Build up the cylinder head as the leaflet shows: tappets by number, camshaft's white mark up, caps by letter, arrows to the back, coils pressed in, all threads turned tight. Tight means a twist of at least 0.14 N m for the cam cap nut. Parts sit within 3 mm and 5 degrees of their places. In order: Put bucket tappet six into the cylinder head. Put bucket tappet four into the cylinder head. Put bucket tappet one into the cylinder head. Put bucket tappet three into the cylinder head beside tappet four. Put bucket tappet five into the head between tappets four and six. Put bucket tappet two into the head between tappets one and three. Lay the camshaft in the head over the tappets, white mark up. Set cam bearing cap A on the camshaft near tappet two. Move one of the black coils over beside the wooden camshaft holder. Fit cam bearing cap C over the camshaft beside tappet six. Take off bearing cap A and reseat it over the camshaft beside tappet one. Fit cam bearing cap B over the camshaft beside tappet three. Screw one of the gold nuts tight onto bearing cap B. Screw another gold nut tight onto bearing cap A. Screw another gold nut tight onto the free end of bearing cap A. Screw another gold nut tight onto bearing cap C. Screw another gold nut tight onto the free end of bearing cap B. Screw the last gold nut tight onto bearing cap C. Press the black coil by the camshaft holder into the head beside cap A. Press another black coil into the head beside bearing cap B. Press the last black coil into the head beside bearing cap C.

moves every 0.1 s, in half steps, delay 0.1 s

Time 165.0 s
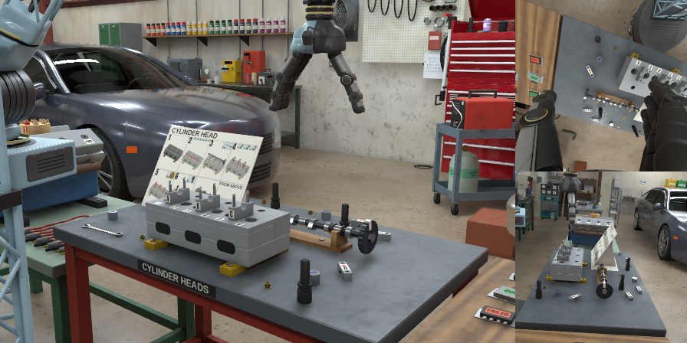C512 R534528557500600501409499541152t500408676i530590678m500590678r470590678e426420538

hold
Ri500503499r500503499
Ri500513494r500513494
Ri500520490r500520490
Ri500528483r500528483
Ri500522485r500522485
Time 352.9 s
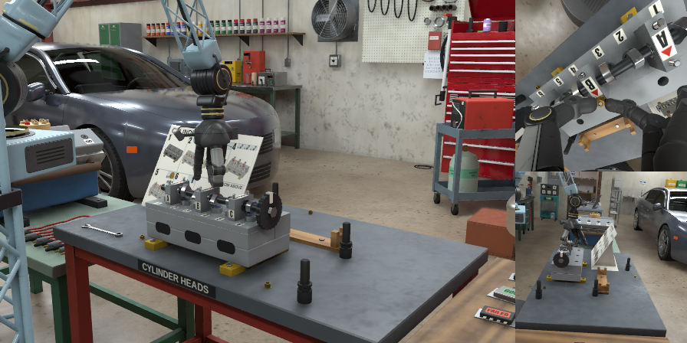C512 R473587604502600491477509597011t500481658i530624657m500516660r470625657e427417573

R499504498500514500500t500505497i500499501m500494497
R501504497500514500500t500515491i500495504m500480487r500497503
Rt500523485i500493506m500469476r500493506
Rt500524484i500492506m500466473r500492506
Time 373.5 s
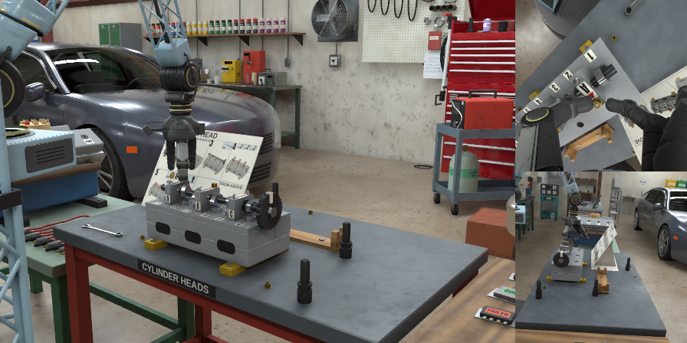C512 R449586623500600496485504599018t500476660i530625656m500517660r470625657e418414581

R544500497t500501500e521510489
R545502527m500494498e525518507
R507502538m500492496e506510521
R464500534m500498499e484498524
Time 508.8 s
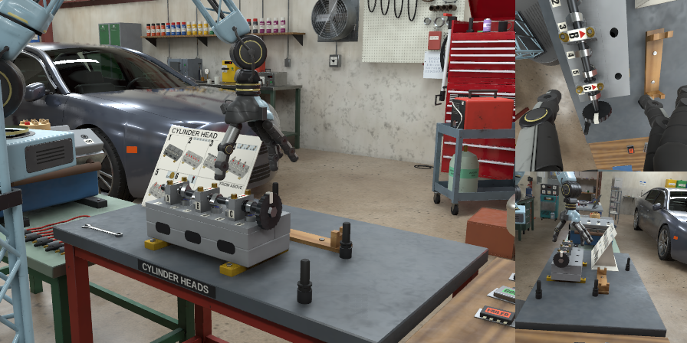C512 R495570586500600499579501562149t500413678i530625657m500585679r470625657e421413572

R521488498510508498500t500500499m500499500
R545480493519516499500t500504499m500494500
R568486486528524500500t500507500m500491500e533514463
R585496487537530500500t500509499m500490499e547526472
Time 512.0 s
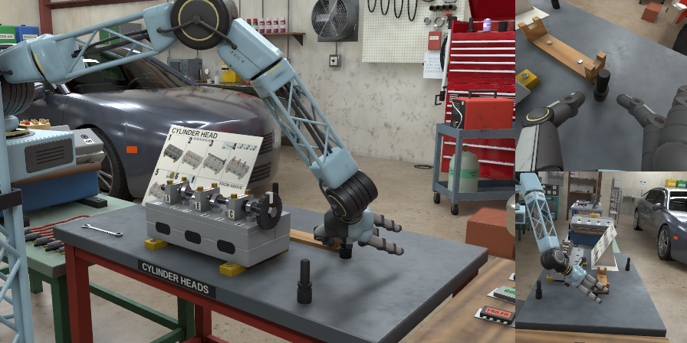C512 R557618581511564576599497489056t500459676i530625657m500539678r470625657e475484529

R503518518
R502514516
hold
R500502504
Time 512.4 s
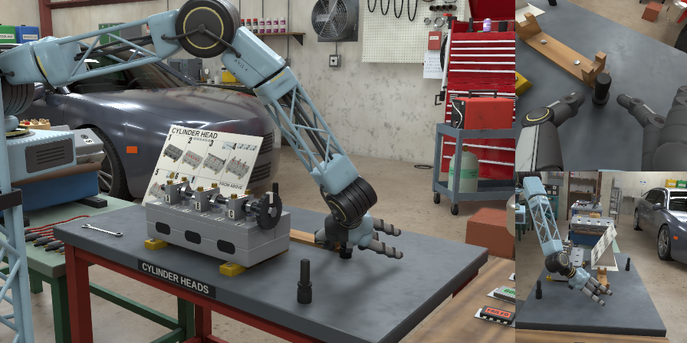C512 R558622586511564576599497489056t500459676i530625657m500539678r470625657e477487532

hold
hold
hold
hold
Rt500503500m500497500
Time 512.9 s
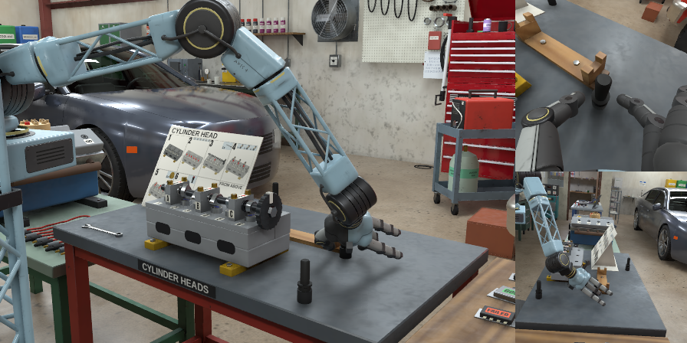C512 R558623586511564576599497488056t500459676i530625657m500539678r470625657e477488532

Rt500505500m500495500
hold
Rt500505500m500495500
Rt500505500m500495500
Rt500505500m500495500
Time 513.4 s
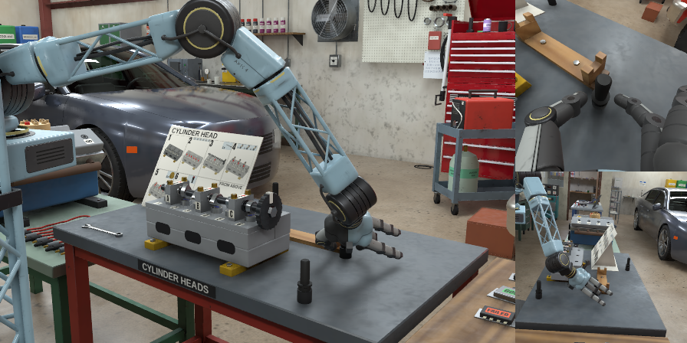C512 R558623586511564576599497488045t500464676i530625657m500533678r470625657e477488532

Rt500505500m500495500
Rt500505500m500495500
Rt500505500m500495500
Rt500505500m500495500
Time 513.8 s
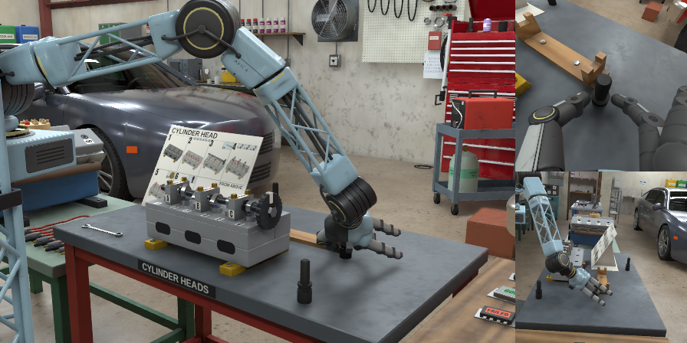C512 R558623586511564576599497488034t500470676i530625657m500527678r470625657e477488532

Rt500505500m500495500
Rt500499500m500495500
Rt500505499m500492498r500499501
Rt500515494i500496503m500477490r500496503
Rt500526489i500493506m500464481r500492506
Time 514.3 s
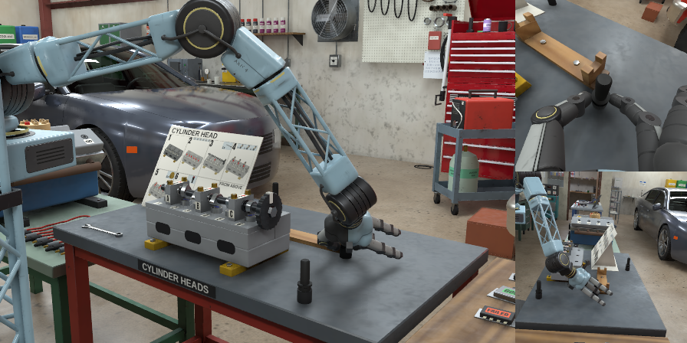C512 R558623586511564576599497488027t500472676i530625657m500523678r470625657e477488532

Rt500528487i500492506m500461479r500492506
R500496500t500528488i500492506r500492506
R500492500i500492506m500461480r500492506
R500486500i500492505r500492505
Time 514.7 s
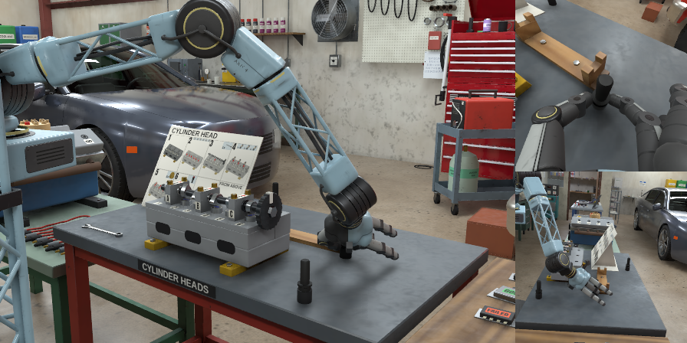C512 R558622586511564576599497488023t500475675i530616664m500521677r470616664e477488532

R498482501i500492505r500492505
R497472499497500499500i500492505r500492505
R497456497490500497500i500492505r500492505
R491458495473500498500i500492505r500492505
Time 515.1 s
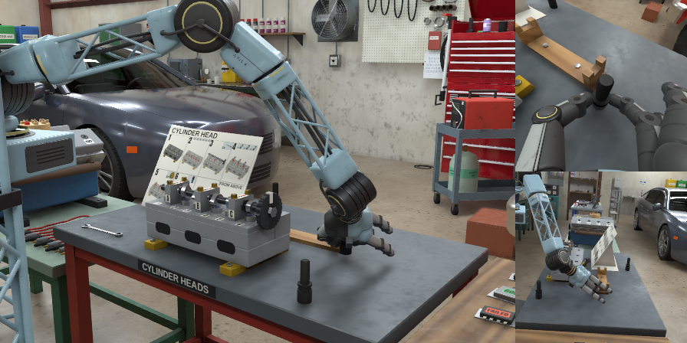C512 R558619586511565575599496488023t500475675i530607670m500521677r470606670e476484533

R484480492449500497500i500493504r500492504e475412577
R481500490436498496500e472418591
R482504488436498496500e476438596
R485504489441498498500r500497501e477456609
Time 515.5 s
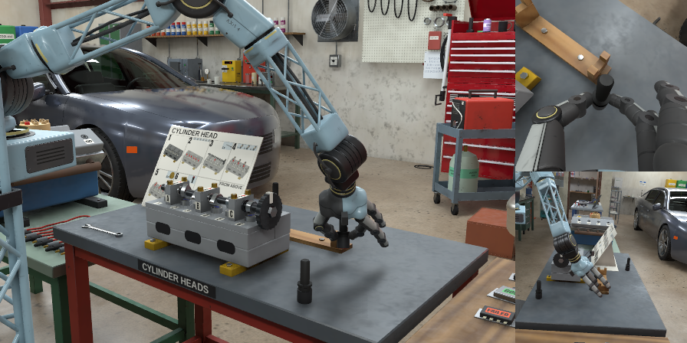C512 R555615584512585552599491491023t500475675i530598675m500521677r470597675e471467546

R485506491445498498500e479472619
R487506494449498497500e479486625
R489506494452498498500e476498628
R488508492452498498500e475512631
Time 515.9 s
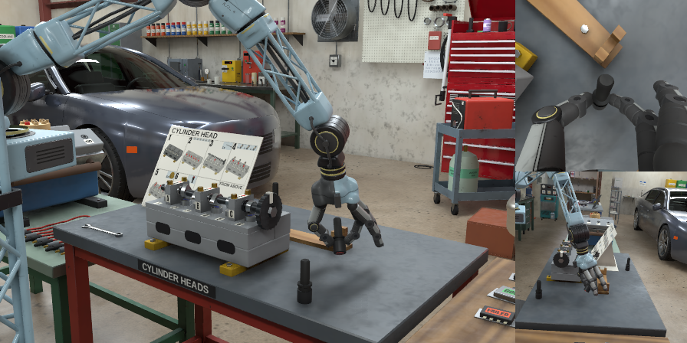C512 R552616581513598516599487497023t500475675i530598675m500521677r470594676e467460568

R486508493451498501500e473524632
R486508493451498501500e472534628
R488508492450498499500e472546623
R485512491444496499500e469564627
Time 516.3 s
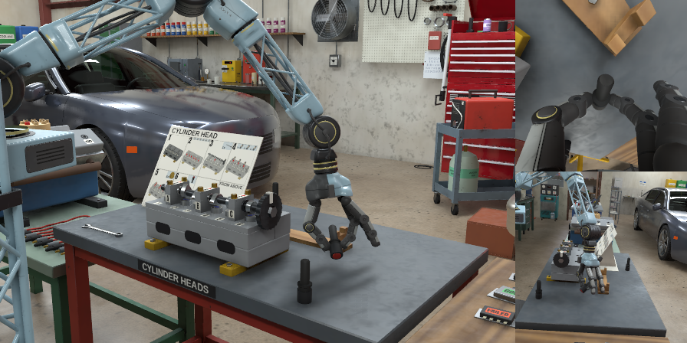C512 R549618578513598483599487503023t500475675i530598675m500521677r470594676e461464593

R484514492438496501500e469582625
R486516493444498501500e474590607
R491520493457500500500e480586584
R495522493471500499500e486568555
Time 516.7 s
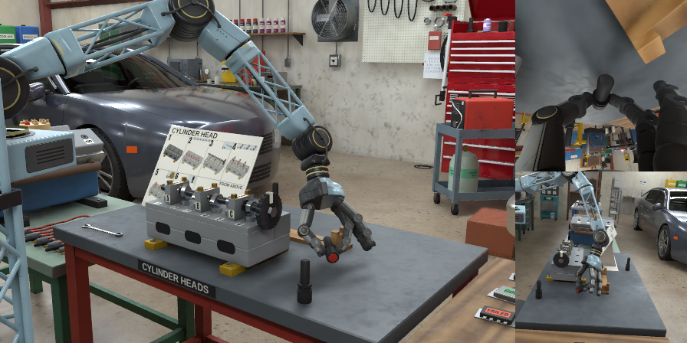C512 R546620576513584447599490510023t500475675i530598676m500521677r470594676e456478616

R497522497
R499516498
R500510500
R498506501
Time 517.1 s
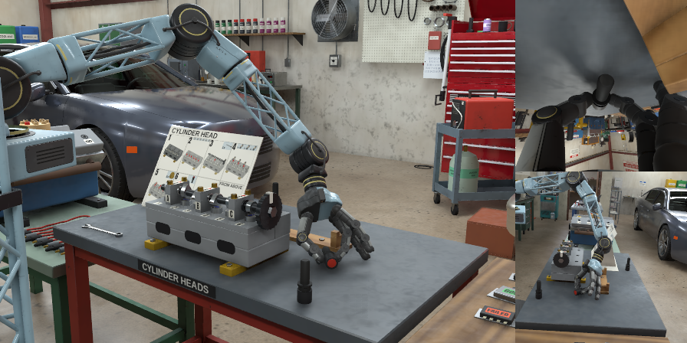C512 R545624574514577437599491511023t500475675i530598676m500521677r470594676e455488623

R498504501
hold
hold
Rt500525490m500462481
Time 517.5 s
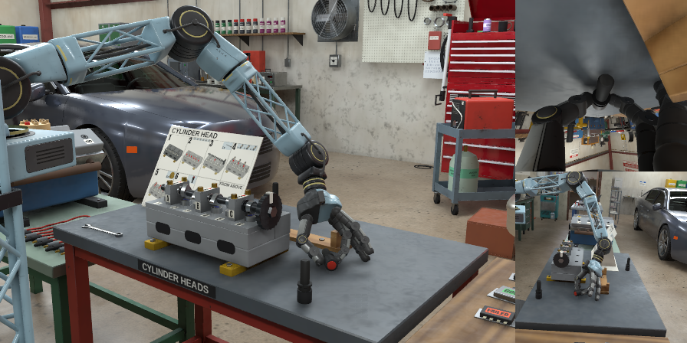C512 R545625575514576437599491511023t500475675i530598675m500521677r470594676e455489623

R500500500t500512496m500481493
Rt500499500m500499500
Rm500501500
hold
Rt500500499
Rt500499500m500500499
